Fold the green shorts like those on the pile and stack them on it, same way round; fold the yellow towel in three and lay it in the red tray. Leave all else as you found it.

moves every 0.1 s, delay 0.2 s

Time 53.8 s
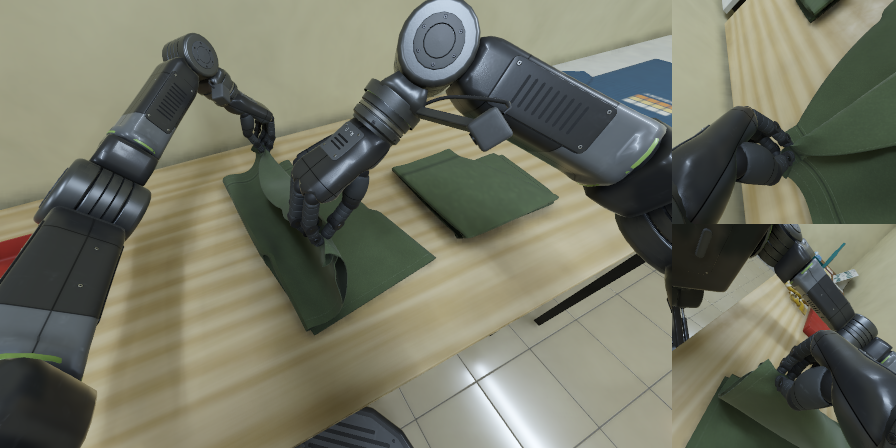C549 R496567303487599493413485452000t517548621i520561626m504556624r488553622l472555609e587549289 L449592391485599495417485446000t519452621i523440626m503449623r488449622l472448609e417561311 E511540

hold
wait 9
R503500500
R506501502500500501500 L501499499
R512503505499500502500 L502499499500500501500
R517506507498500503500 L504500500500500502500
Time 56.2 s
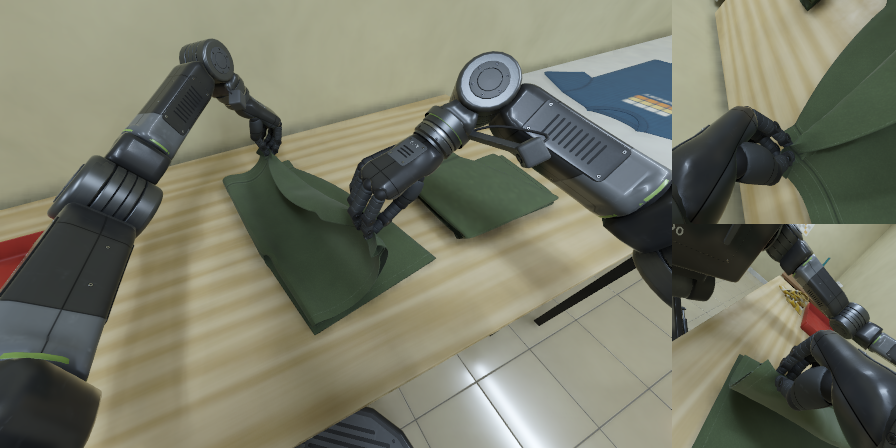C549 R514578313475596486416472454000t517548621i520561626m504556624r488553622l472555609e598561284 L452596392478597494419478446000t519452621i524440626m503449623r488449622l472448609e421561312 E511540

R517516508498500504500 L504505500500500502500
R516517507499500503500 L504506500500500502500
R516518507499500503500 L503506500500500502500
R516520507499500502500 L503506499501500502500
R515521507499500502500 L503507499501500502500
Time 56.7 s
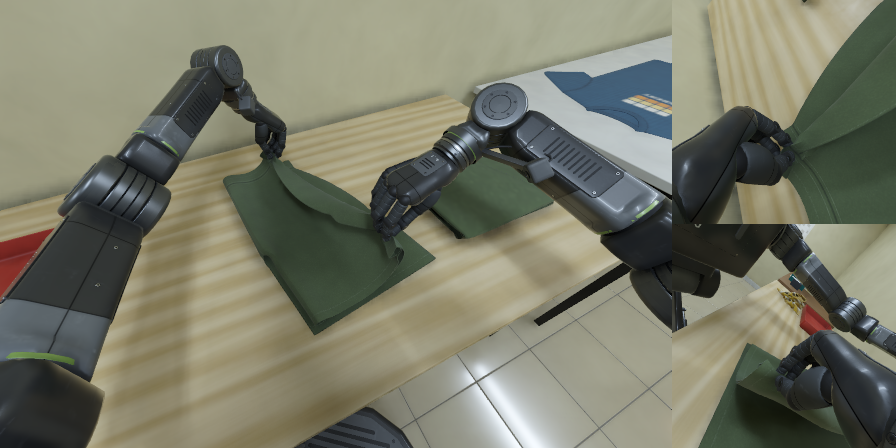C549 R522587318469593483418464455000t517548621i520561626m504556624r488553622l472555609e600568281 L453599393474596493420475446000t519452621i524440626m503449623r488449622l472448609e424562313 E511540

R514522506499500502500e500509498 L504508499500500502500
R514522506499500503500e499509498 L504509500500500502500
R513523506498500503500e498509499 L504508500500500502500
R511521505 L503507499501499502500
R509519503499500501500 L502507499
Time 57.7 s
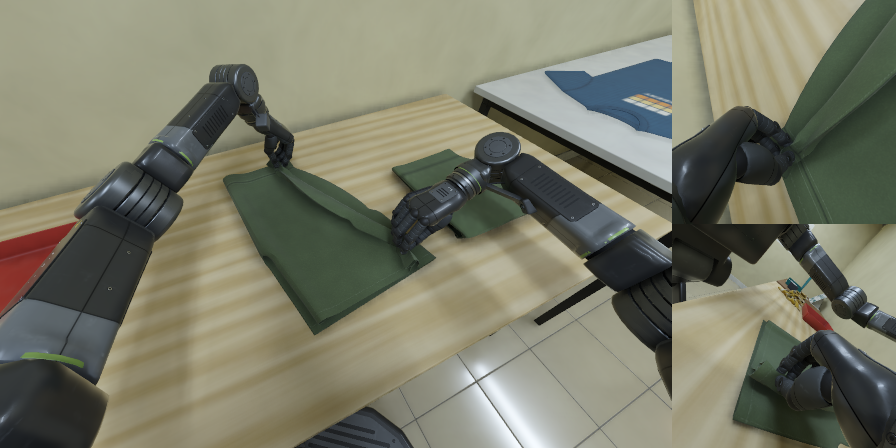C549 R533607324462590479421457456000t516548621i520561626m504556624r488553622l472555609e600577278 L455607394469595494422471445000t519452621i524440626m503449623r488449622l472448609e426565313 E511540

hold
L500499498
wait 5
Ri500473489 L500499499501500500500
Rt503521488i500478492m501493497r500501500l500501500 L501498500t500478487i496522491m501504498r499499500l500498500
R501499498500500499500t500502499i501490497m501499500r500505500l500505500 L501498500501500499500t498497498i497511496m501498500r499495500l500495500
R502499498501500499500t498488503i501498499m500503501r500507500l500507500 L502498500t497512503i498502499m500492502r500491500l500493500
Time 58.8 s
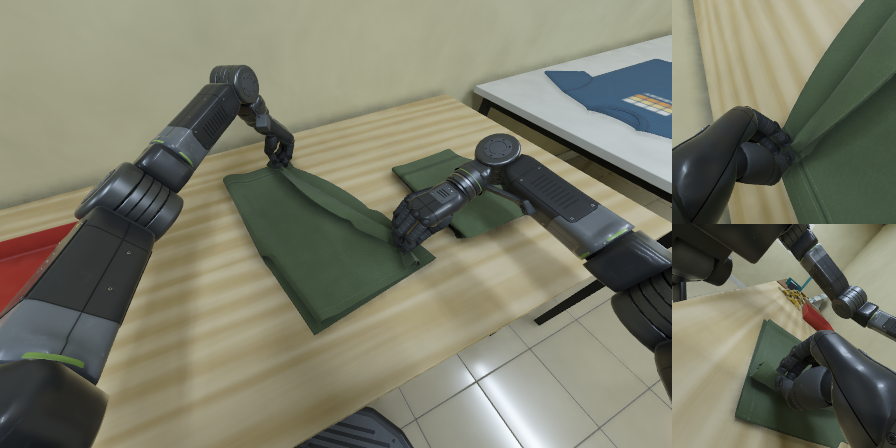C549 R533607324462590479421457456000t517548621i520561626m504556624r488553622l472555609e600577278 L455607394469595494422471445000t519452621i524440626m503449623r488449622l472448609e426565313 E511540

R503498499501500498500t498487503 L502499500501500499500t497514504i501503499m500493503r500494500l500494500
R503498500501500498500t498483503i500503499m500506501r500506500l500506500 L503498500501500498500t496519504i500499499m500489503r500493500l500493500
R502498500501500498500t499491501i500503500m500503500r500502500l500502500 L503498500501500498500i500500499m500496501r500497500l500496500
R502498500t500493500i500506500m500505500r500505500l500505500 L502498500501500498500t499510500i500495500m500494500r500494500l500493500
R502498501501500499500t500499500i500503501m500502500r500503500l500503500 L503498500t500500499i500498500m500500499r500498500l500498500
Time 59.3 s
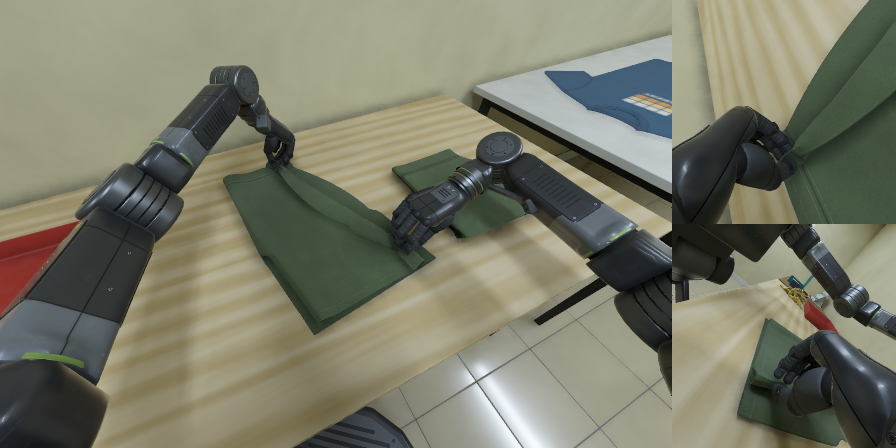C549 R534607324464591480420459456009t515535624i521559625m504560625r488560622l472562609e601577278 L456607394471596495421473445009t516465625i521441625m504441626r487441622l472440609e426565313 E511540

R503498501501500498500t500496500i500505500m500505500r500506500l500506500 L503498500501501499500t501502499i500493500m500495499r500494500l500494500
R503498501501500498500t500498500i500503500r500503500l500503500 L504497501502501498500t500499500i500497500m500498500r500497500l500497500
R503497501501500498500t500495500i500505500m500506500r500505500l500505500 Lt500504500i500494500m500494500r500494500l500493500
R503497502t500498500i500502500m500502500r500502500l500502500 L503498500501500499500t500502500i500497500m500497500r500497500l500497500
R503497502501500499500t500495500i500505500m500505500r500505500l500506500 L503498500501500499500t500506500i500494500m500494500r500494500l500494500
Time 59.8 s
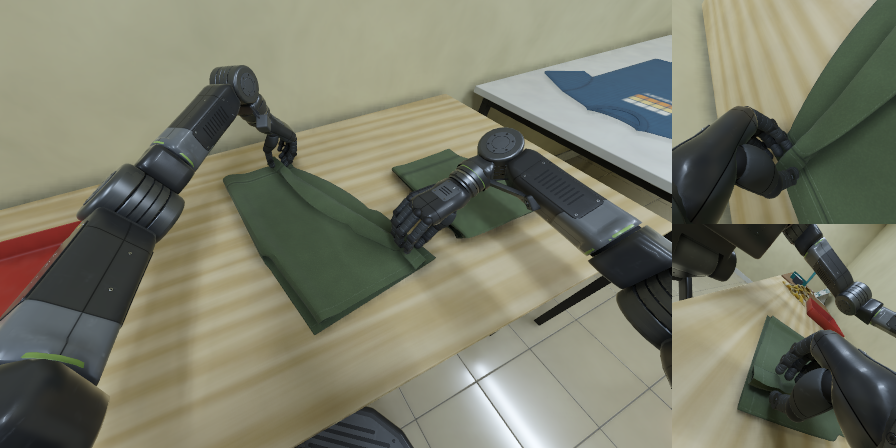C549 R535606325467592482419462455023t515527624i521566625m504566625r488567622l472569609e601575279 L458606395474596497420476445023t515473624i521434625m504434625r487434622l472432609e426565313 E511540

R503498502501500498500t500498500i500502500m500502500r500502500l500503500 L504497500501500498500t500502500i500498500m500498500r500498500l500499500
R503497502502500498500t500494500i500506500m500506500r500506500l500506500 L504497500501500498500t500506500i500494500m500494500r500494500l500494500
R502496502502501497500t500498500i500502500m500502500r500502500l500502500 L503496499502499498500t500502500i500498500m500498500r500498500l500498500
R503492502502503496500t500494500i500506500m500506500r500506499l500505500 L504493499503498496500t500506500i500494500m500494500r500494500l500494500
R503487502502504495500t501498500i500502500m500502500r500502499l500502500 L504489499504497495500t500502500i500498500m500499500r500499500l500498500
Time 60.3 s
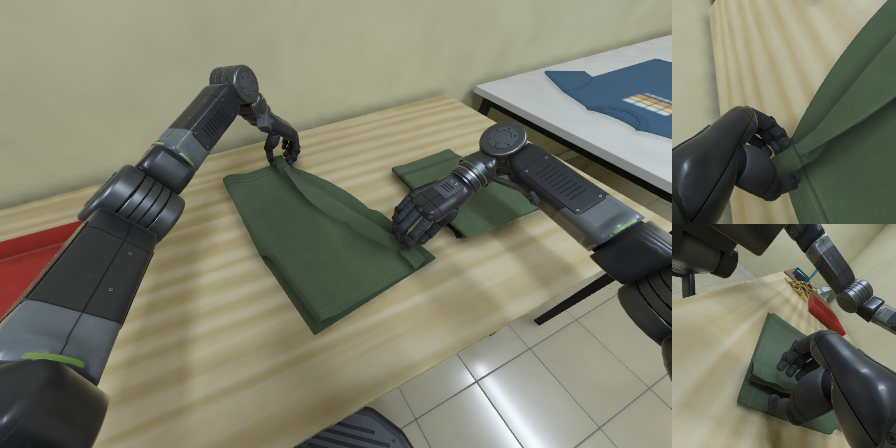C549 R537606327469594483418465455033t515523624i521571625m504571625r488572622l472574609e600574279 L459606396476597499419480445034t515477624i521429625m504429625r487428622l472427609e426566313 E511540

R503481503503504494500t501494500i500506500m500506500r500506500l501506500 L504484498504497494500t500506500i500494500m500494500r500494500l500494500
R503477504503505494500t500498500i500502500m500502500r500502500l501502500 L505479497504496494500t500502500i500499500m500499500r500498500l500498500
R503472505503505494500t500493500i500506500m500506500r500506500l500506500e503479503 L505474498505496494500t500507500i500494500m500494500r500494500l500494500
R504470505503505494500t500498500i500502500m500501500r500502500l500501500e502477503 L506472498505496494500t501502500i500499500m500499500r500499500l500499500
R504470505503504494500t500494500i500505500m500505500r500505500l500505500 L506473497504497494500t501506500i500494500m500494500r500495500l500495500
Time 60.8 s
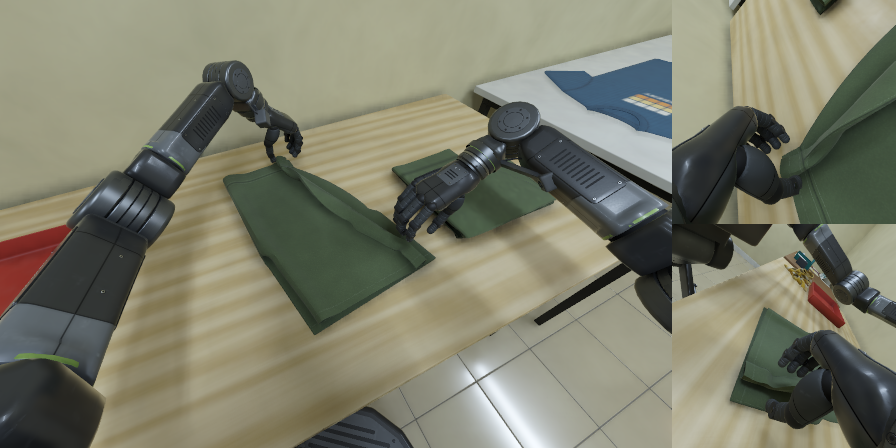C549 R539599329477597489413474459046t515516624i521578625m504578625r488578622l473581609e602569279 L462600396484599504421490440046t514484624i521422625m504422625r487422622l472419609e422567311 E511540

R503473504502503495500t500498500i500502500m500501500r500502500l500501500 L505476497503497495500t500502500i500499500m500498500r500498500l500499500
R502480503501503497500t500496500i500504500m500504500r500504500l500504500 L504482498502498497500t500504500i500496500m500496500r500496500l500496500
R502488501501502498500r500502500 L502488499501498498500
R501494500 L501494499501499499500
L501497498
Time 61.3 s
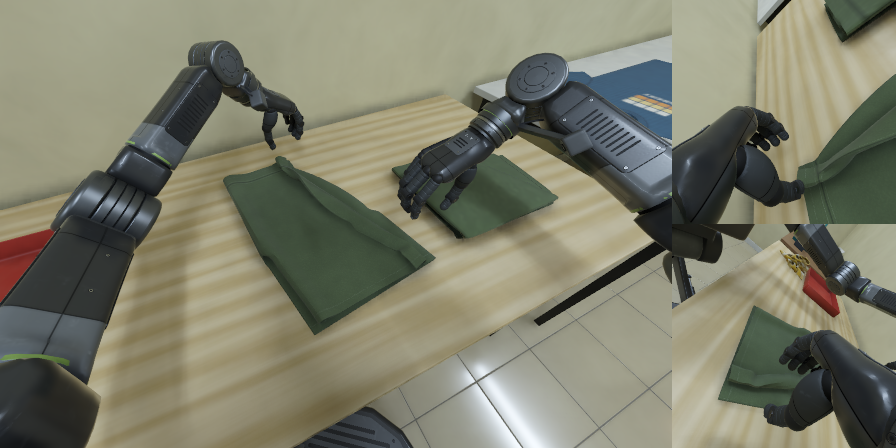C549 R541586332485599494408484464056t515511624i521583625m504582625r488583621l472585609e603560281 L465589396493599510424501435056t515489624i521418625m504417625r487417622l472415610e419566311 E511540

hold
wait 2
L500499499
L500499498
R498500499501499499500 L502499495500500499500
R494501498501498498500t500498500i500501500m500501500r500501500l500501500 L505500489t500501500i500499500m500499500r500499500
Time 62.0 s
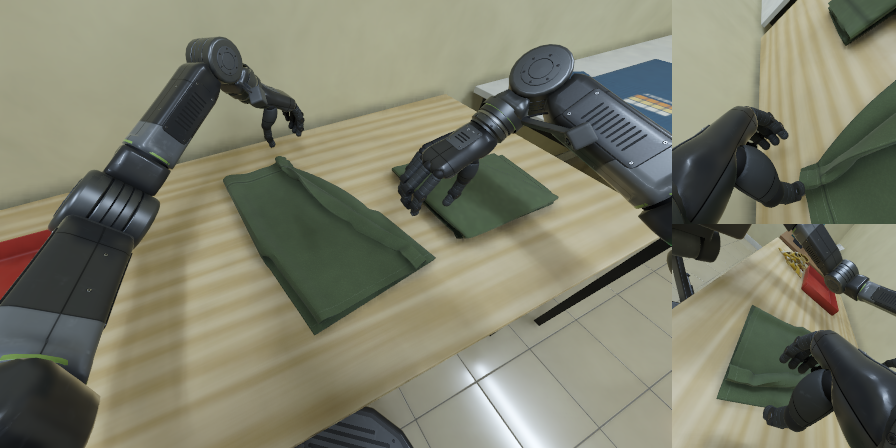C549 R541585332486599495408485465060t515510624i521584625m504584625r488585622l472587609e603559281 L465587396493599511424502435059t515490624i521416625m504416625r487415622l472413609e418566311 E511540

R487504497502496497500 L510502480501499497500e486508494
R481507497502495496500t500498500i500502500m500502500r500502500l500502500 L515503473501498495500t500502500m500498500r500498500l500499500
R477509497503493494500r500502500 L518506467501498494500i500499500
R476510497504492493500t500498500i500502500m500502500r500503500l500501500 L519507465501498493500i500499500l500499500
R478512497504491493500m500502500l500501500e481496511 L519509466501498493500t500501500
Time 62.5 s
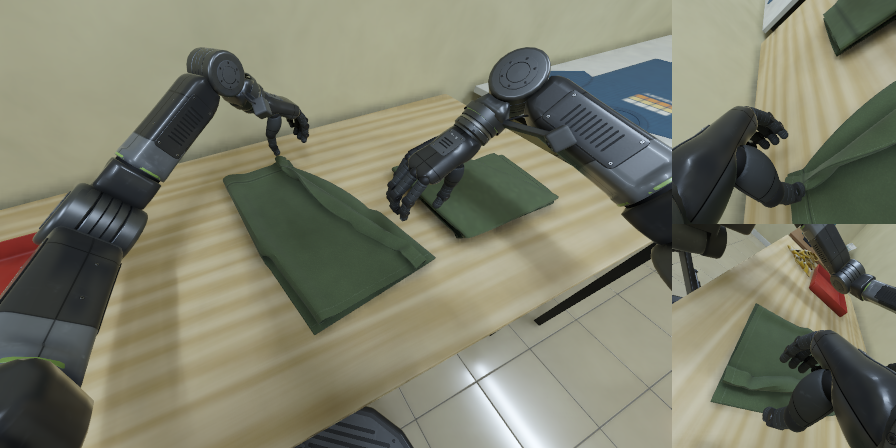C549 R535587332491600496409490459063t515508624i521586625m504586625r487586622l472589609e600559283 L470589388498599512426506433062t515492624i521415625m504415625r487414622l472412609e412569308 E511540

R481512497504492493500t500498500i500502500m500502500r500502500 L518509469500498493500t500501500i500498500m500499500r500499500l501499500
R485512498504492493500t500498500m500502500l500502499 L516509474500498493500
R488513498504492493500t500498500i500502500m500502500r500502500 L513510479501498493500t500501500
R493514499503493495500r500501500 L510511485501498495500l500499500
R497514499502495496500l500503499 L508512489500499497500
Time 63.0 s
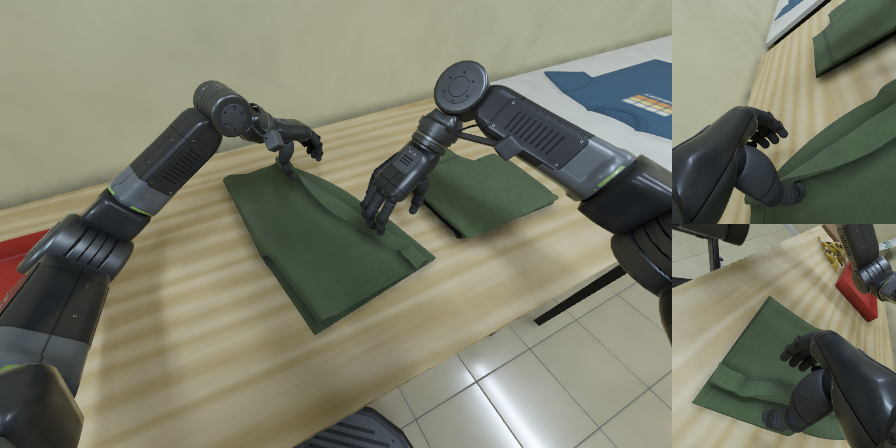C549 R525595331505600504417506445068t515505624i521588625m504589625r487589622l473588609e590557289 L479594372510598514430517431065t515493624i521413625m504413625r487413622l473411609e404579300 E511540

R500514499 L507513492500499498500
R500514499 L508514494
R501515500 L507515495500500500500
R502515501 L506515496
R502515501 L505515497
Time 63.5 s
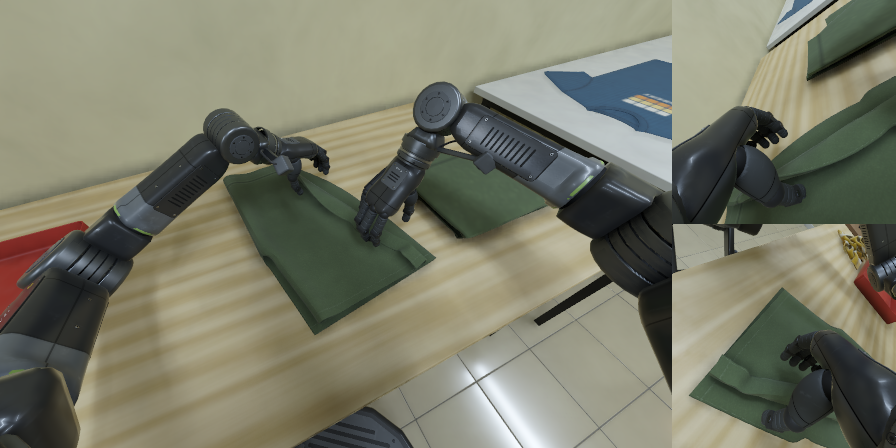C549 R524601332508600505420510441070t515505624i521589625m504589625r487590622l473590609e588560289 L483601369514598515432520429065t515493624i521413625m504413625r487413622l473410609e403583298 E511540

R502512501 L504513499
R502509500 L503509500
R502505500 L502505500
L502502499
L501499499
